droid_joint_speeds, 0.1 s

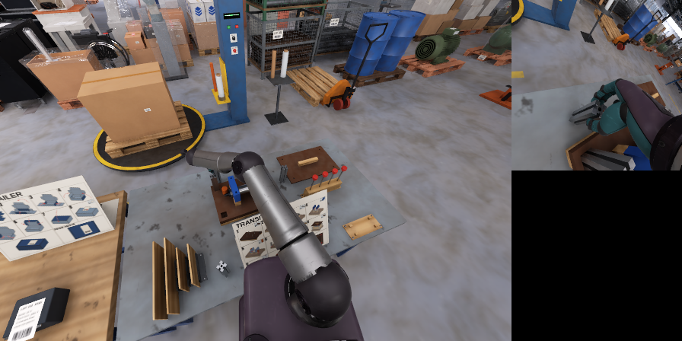R joints -26 82 34 41 100 -63 -81, 685 349 920, 0 0 -100, 87 -50 0, 32, tips 15 22 125, 24 69 126, 6 70 125, -10 40 66, -21 39 59. Torso joints 820. Base. Camera 20 152 1701, 63 -4 -77, -6 -100 0

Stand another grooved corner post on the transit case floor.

[-0.02, 0.02, 0.01, -0.05, 0.00, -0.01, -0.02, 0.76, 0.000, 0.012, 0.000, 0.000, -0.021, 0.000, 0.000, -0.016, 0.000, 0.000, 0.000, 0.000, 0.000, 0.000, 0.000, 0.000, 0.000, 0.000, 0.00]
